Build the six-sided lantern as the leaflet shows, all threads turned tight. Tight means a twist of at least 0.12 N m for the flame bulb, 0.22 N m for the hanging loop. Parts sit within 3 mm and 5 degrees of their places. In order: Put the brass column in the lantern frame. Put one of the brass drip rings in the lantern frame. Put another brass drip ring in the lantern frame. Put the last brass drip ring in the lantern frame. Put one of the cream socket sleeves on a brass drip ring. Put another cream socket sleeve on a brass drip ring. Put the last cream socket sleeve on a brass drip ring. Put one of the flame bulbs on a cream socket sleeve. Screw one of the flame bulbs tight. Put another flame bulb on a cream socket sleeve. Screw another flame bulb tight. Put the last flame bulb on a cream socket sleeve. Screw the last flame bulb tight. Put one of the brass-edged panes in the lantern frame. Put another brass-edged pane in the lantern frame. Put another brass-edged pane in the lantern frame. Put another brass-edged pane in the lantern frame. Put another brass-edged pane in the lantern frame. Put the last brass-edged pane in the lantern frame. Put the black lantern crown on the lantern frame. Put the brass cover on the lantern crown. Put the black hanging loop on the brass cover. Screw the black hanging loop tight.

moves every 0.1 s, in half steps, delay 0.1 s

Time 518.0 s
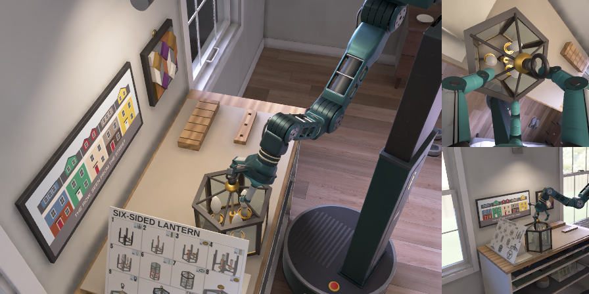C546 R515753451470591529526479594083t500452652i546527653m458524652e576726495

R492498470i493496500
R480498472
R470500480i495497499
R464502494
R466504510i501501500
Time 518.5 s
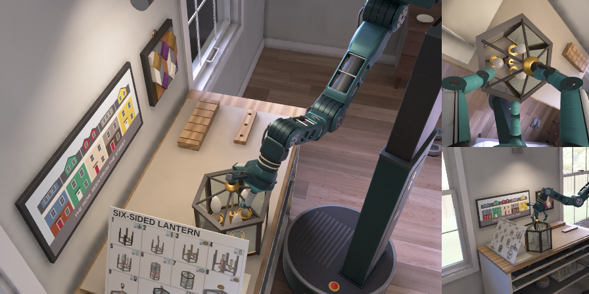C546 R512753445469590529527479594076t500452652i537521652m458524652e573721492

R474502524i504502500
R486502532i505503501
R498500534i506504501
R510500530i507504501
R516500524i507504501
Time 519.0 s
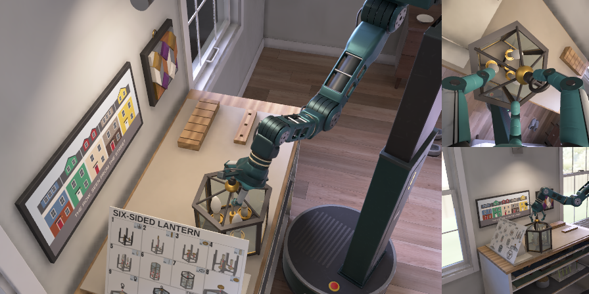C546 R508753451469591529525479594077t500452652i539522652m458524652e572724495

R524502516
R528500506
R528500496
R522498484i498499499
R516498482i496498499
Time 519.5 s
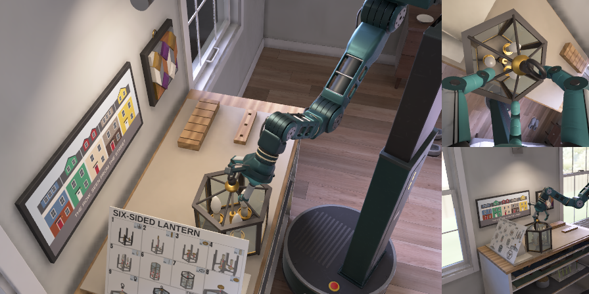C546 R514753452469591529526479594084t500452652i547527653m458524652e576726496

R508498488i494497499
Ri493496499
Ri492495499
Ri492495499
R502498492i491495500
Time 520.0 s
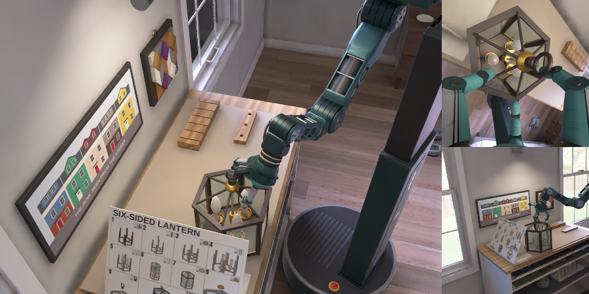C546 R515753451470591529526479594082t500452652i546526652m458524652e576726495

R500498482
R496498474i492495500
R488498472
R478500476i494497500
R468500486i498499500
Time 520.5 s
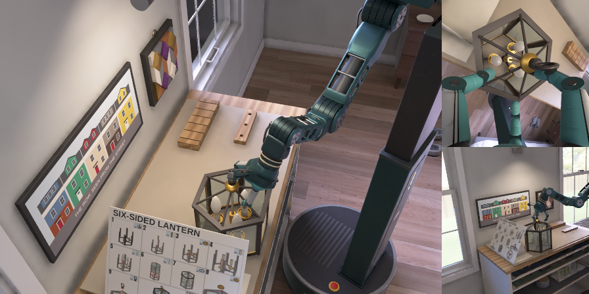C546 R514753447470591529527479594076t500452652i537521652m458524652e575723492

R466502502i501501500
R470502516i504502500
R478504526i506503501
R488502532i507504501
R498502534i508505501
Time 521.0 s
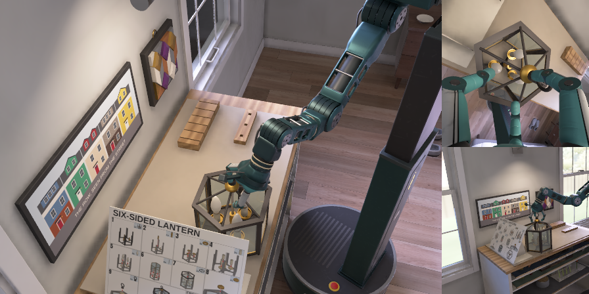C546 R508753448469591529526479594074t500452652i535520652m458524652e572722494

R510502530i509505501
R518500524i508505500
R526498514i505503500
R528498502
R526500490i499500500
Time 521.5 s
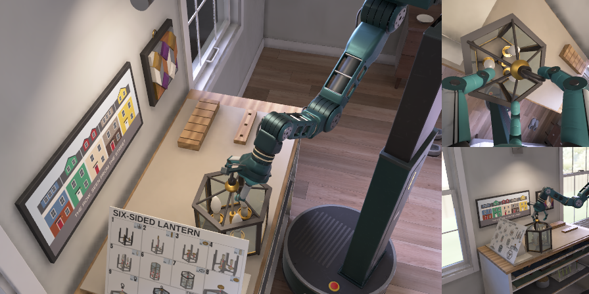C546 R512753453469591529526479594083t500452652i547527653m458524652e575726497

R520500480i497498500
R512500474i495497499
R502498470i493496499
R490496470i492495499
R480498472i492495500
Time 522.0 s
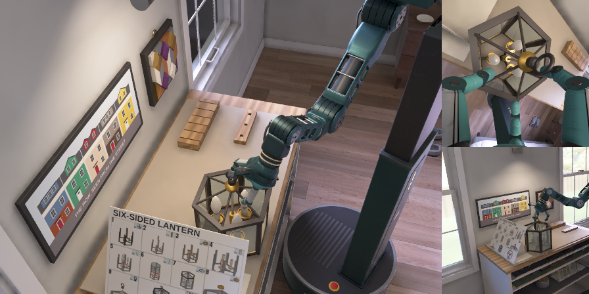C546 R515753449470591529527479594083t500452652i546526652m458524652e575724493

R470500480i494497500
R464502492
R466502508
R474500522i503502501
R484500532i505503501
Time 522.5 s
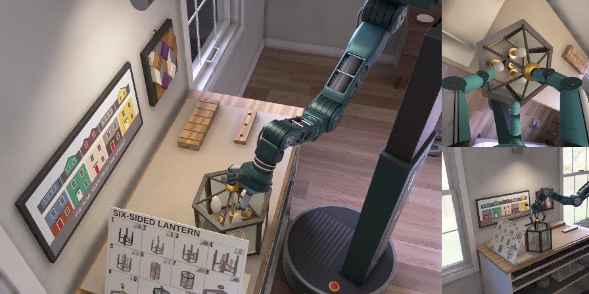C546 R509753446469591529526478594075t500452652i536521652m458524652e572721492

R496500534i507504501
R506500532i508504501
R514500526i508504500
R524500516i505503500
R528498506
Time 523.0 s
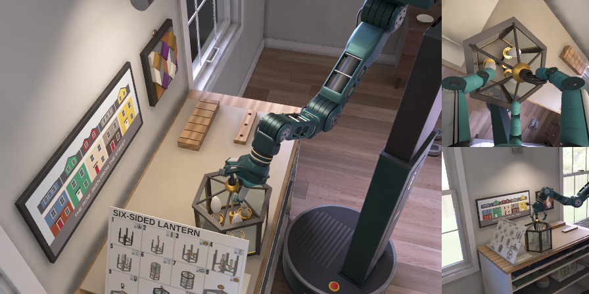C546 R510753453469591529525479594081t500452652i543525653m458524652e574725496

R528498496
R522498484i498499500
R514500476i496498500
R506498470i494497500
R494498470i493496499
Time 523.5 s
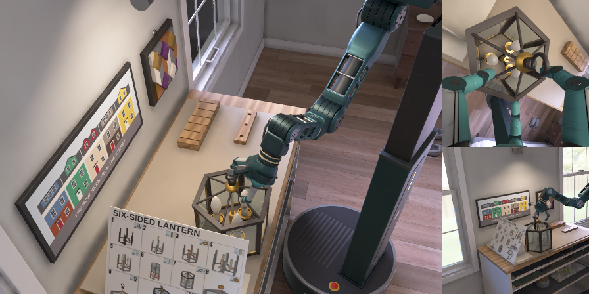C546 R515753450470591529526478594084t500452652i548528653m458524652e576725494

R484498472i492495499
R472498476i493496499
R466500486i496498500
R464504502
R470502518i503502501
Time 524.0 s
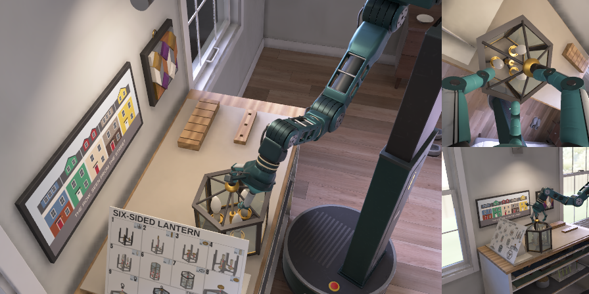C546 R511753445469591529527479594075t500452652i536521651m458524652e573721492

R482500530i505503501
R492498534i507504501
R504498532i508504501
R508500528i508505501
R508502522i508505501
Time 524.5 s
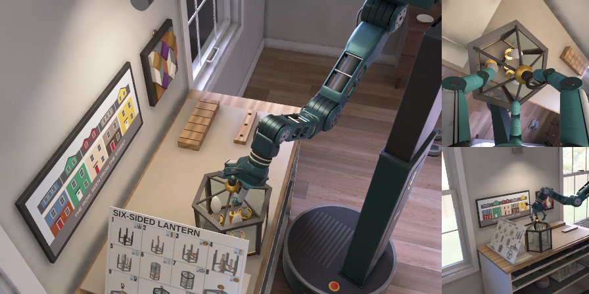C546 R508753450469591528525479595076t500452652i538522652m458524652e573724495

Ri508504500
Ri504502500
hold
R502496500t500501500i503502499m501499500
R500470498t500507496i501501500m506496496
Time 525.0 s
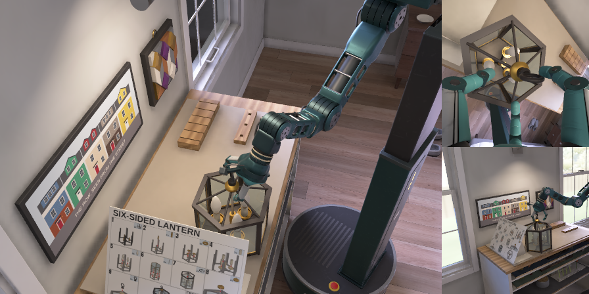C546 R509753453470591529526479594084t500452652i547527653m458524652e573725496

R498440498t500511490m510494489
R496438502498490496500t500511488m510494488
R494460510496478488500t500512488m510494488
R492478512494470484500t500510493m510494493
R490490512494468484500m509495496
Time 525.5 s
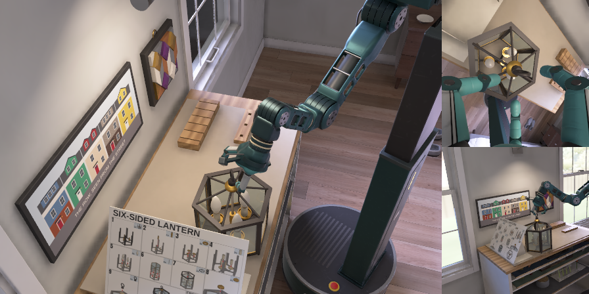C546 R508742454471593524514480597064t500468638i548528653m472516639e567720496

R490498512494470484500m508495499
R492504510496470482500
R492506510496468482500m504498500
R492504510494470484500t500501500
R492504512494470484500t500502500
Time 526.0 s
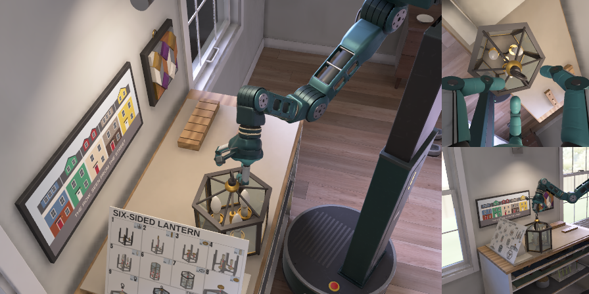C546 R506742456481597512482485597053t500473637i548528653m481511637e560716501

R492504512494470484500t500503500
R492504510494470482500
R492504508494470482500t500502500
R490506510496470484500
R492508510496470484500
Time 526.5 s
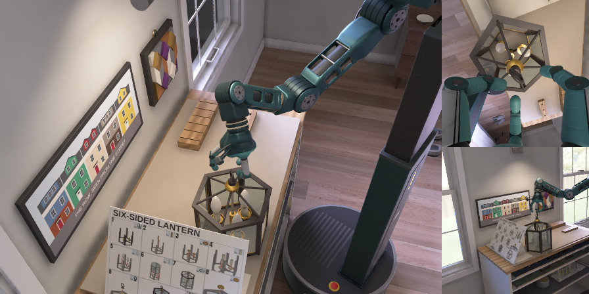C546 R505743458494600503454495589050t500476637i548528653m482510637e552708504

R494506506496480490500
R498502502498492496500t500490504i498499500m502499499
Rt500492502i493496499m504497497
Rt500494500i497498500m499500500
Rt500505497i494497500
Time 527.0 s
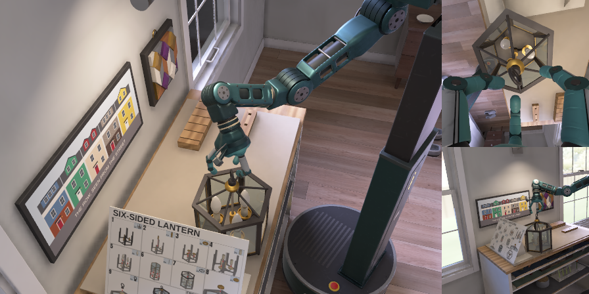C546 R504744459500600500443500582050t500469639i544525652m485509635e549705505

Rt500508498i492495496
Ri490494492
R500500500500506500500i490494489
R502500500500516500500i490494487
R502506500500518500500t500489503i490494491
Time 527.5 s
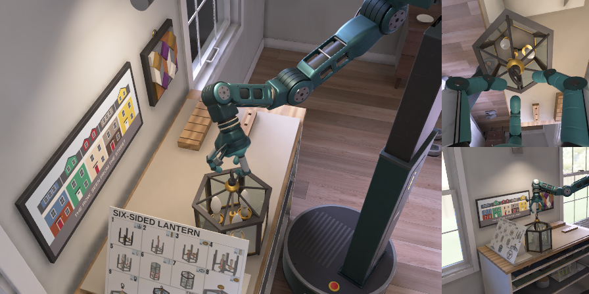C546 R504744459500600500446500584038t500476637i532519644m482510636e550706505

R502516500500510500500i490494495
R502524500i491495498
R500530500i495497499
R500528500
R500522500t500505496i498499498m504498498
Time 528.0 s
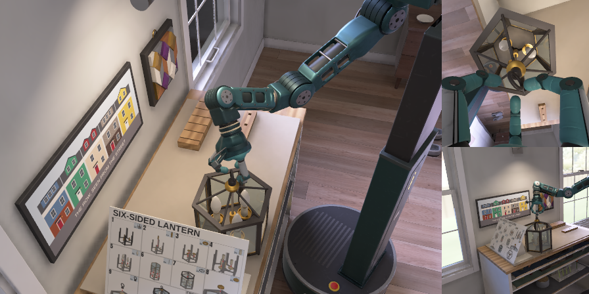C546 R504750459500600500452500588036t500466640i520511636m482510636e551709506

R500514500500508500500t500504497i498499500m501500500
R502506500500522500500t500508497
R504502500500532500500t500510499
R504500498500536502500t500509500
R502500498500536502500
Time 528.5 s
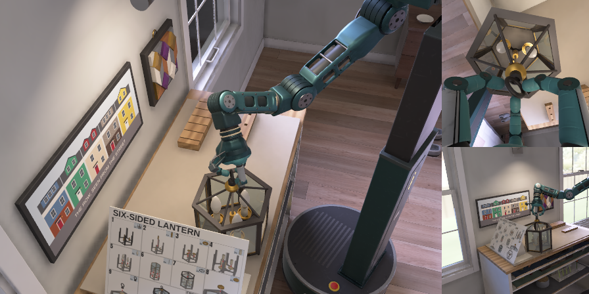C546 R504753459501600500468500595027t500476636i518510636m483510636e554714507

R502500498500534500500t500500499i498499499m502499499
R502500498500534500500t500501498i494497497m505497497
R502500498500536500500t500503497i491495495m508496496
R502500498500536500500
R504498496500534500500t500504498i492496496
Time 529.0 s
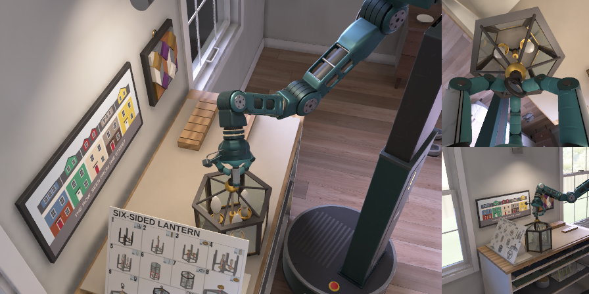C546 R505753459500600500500500600021t500478635i517510636m488507633e558719507

R504498496500534500500t500502500i495497498m500500501
R504498496500534500500t500501500i496498498m498501502
R504498496500536502500t500499500i497498498m497502502
R504500496500536502500t500499500i497498498m497502502
R504500496500536500500
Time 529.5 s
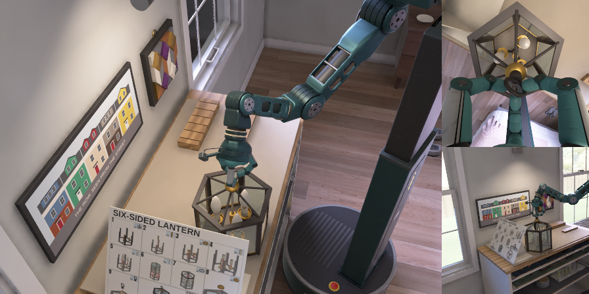C546 R505753458500600500532500595021t500479635i519511637m488507634e562723506

R502500496500536500500i496498498m498501501
R502500496500528500500t500499501
hold
Rm499501501
Ri496497499
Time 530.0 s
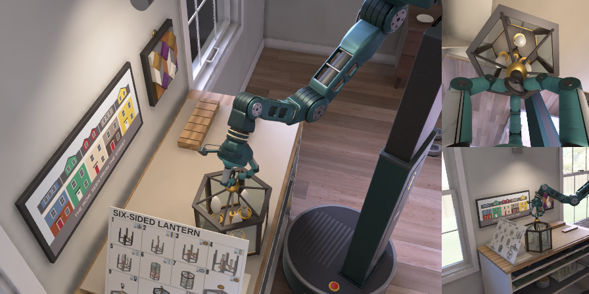C546 R506753457500600500552500586024t500479636i520512638m486508636e564723505

Rt500498500
R502500500500506500500
R502500500500514500500
R502500498500520500500
R502500498500522500500
R502500498500518500500
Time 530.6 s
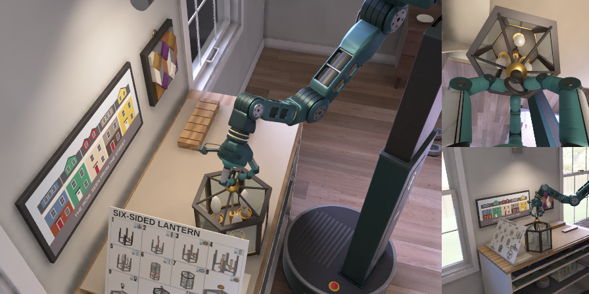C546 R505752456500600500560500580026t500478636i521512638m485508636e565724505

Ri495497498
hold
hold
R500498504500486500500
R500494506500474500500t500501500i494496497m501500499
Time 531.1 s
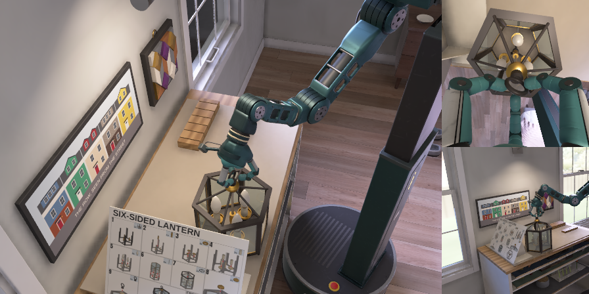C546 R505752456500600500563500578026t500478636i521512638m485508636e564724505

R500478506498480500500t500501500
R500464502498490500500t500501500
R500460502500484502500
R500468500500474500500m500500501
R498484500500468500500t500501500i501501500m496502501
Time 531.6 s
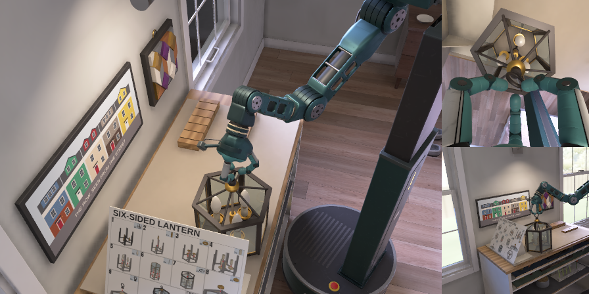C546 R505746457500600500546500589021t500478636i516509636m486508635e561720505

R496496500500464500500
R494500500500464500500t500501500
R494500500500466498500
R494500500500466500500
R496500500500466500500
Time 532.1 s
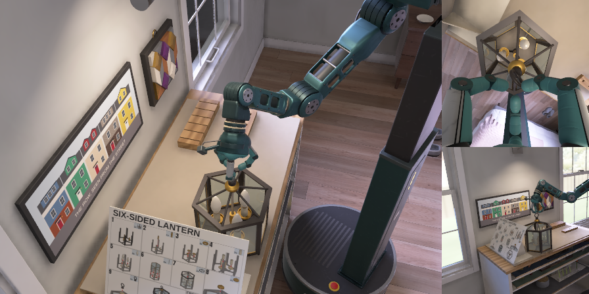C546 R504744457500600500516500599025t500479636i518510636m482510636e557716505

R496500500500466500500
R496498500500464500500
R494500500498464500500
R494500500498466498500
R496500500500466498500
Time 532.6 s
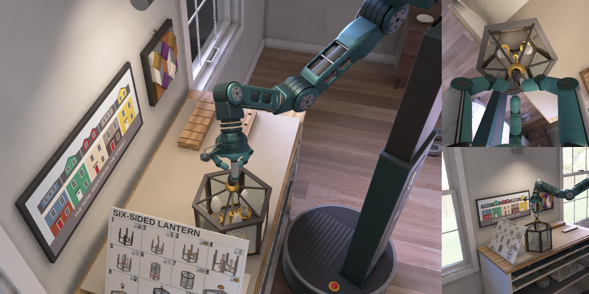C546 R503744457500600500483500598025t500479636i518510636m482510636e553710505

R496498500500466500500
R496500500500466500500
R496500500500466500500
R496498500500464500500
R494500500500464500500
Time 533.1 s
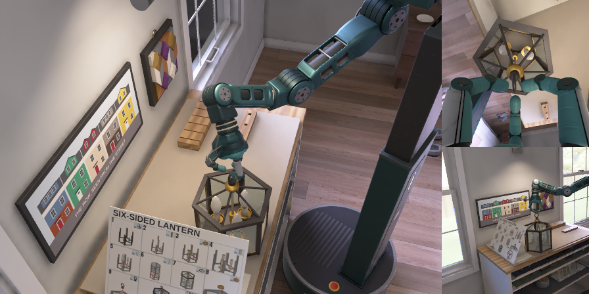C546 R502744457500600500452500588025t500479636i518510636m482510636e548702503

R494512500500466500500
R494522502500468500500
R498528500500480500500
R500528500
R500524500
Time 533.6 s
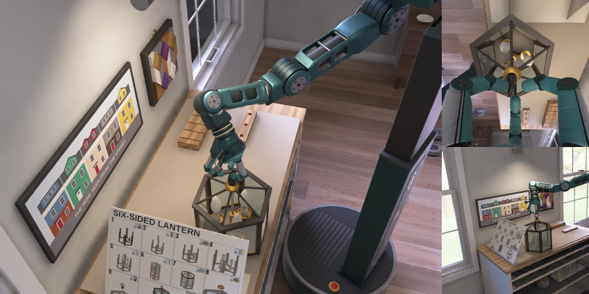C546 R501749457500600500431500572025t500479636i518510636m482510636e546694502

R500518502500504500500
R498510502500516502500
R498504504500530502500
R498500504500536500500
R500500504500536498500
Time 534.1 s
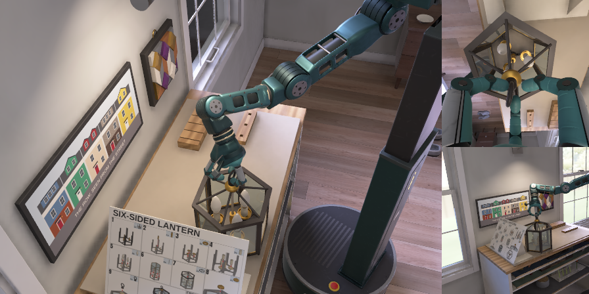C546 R500753457500600500443500582025t500479636i518510636m482510636e548702504

R500500506500536500500t500501500
R500500506500536500500
R500500504500538500500
R500502504500536500500t500504498
R500502502500524500500t500506498
